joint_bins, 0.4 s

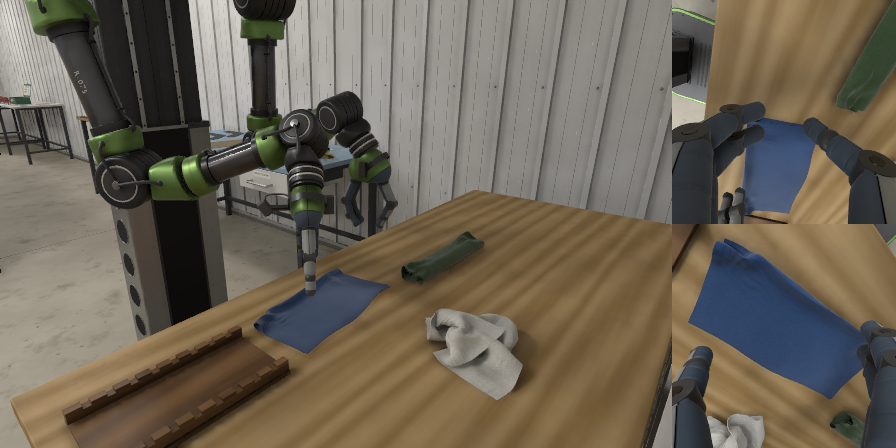R joints -38 7 103 -40 -99 -111, 462 -13 948, 0 0 -100, -75 66 0, 126, tips 0 -75 145, 12 74 146, -12 74 147. L joints -8 -12 128 -15 -79 -159, 428 198 976, 0 -1 -100, 97 26 0, 33, tips 0 26 146, 12 -25 147, -12 -25 146. Torso joints 718. Base. Camera 974 -480 1279, -65 68 -34, 73 69 -1

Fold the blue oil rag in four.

126 139 105 124 111 166 255 128 128 128 128 128 128 128 128 128 138 132 125 131 128 124 67 128 128 128 128 128 128 128 128 128 128 128 128 128
